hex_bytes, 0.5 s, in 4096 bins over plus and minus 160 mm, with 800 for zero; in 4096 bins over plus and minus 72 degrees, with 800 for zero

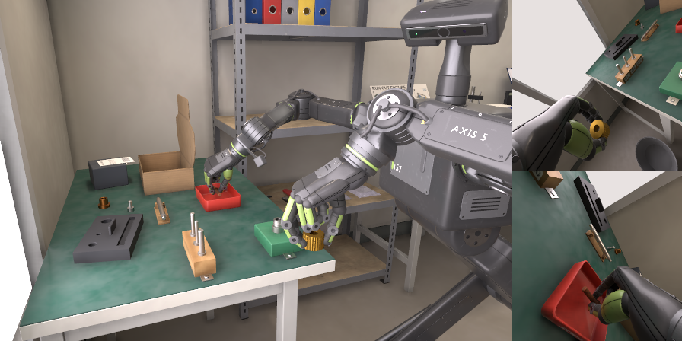R -120 379 1031, -14 92 38, -93 0 -36, 0, tips 15 36 124, 16 57 126, 7 44 66, -10 41 59, -22 40 53. L 93 273 523, 0 100 1, 100 0 0, 25, tips 15 -27 124, 23 -68 125, 6 -67 125, -11 -43 56, -22 -42 51. Base. Camera 417, 0 29 96, 100 0 0

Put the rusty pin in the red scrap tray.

8557F98BD800800800FFF800800800800800800800800800800800800800800800800800800800800800E4A800800800800800800800800800800800800800800800800800800
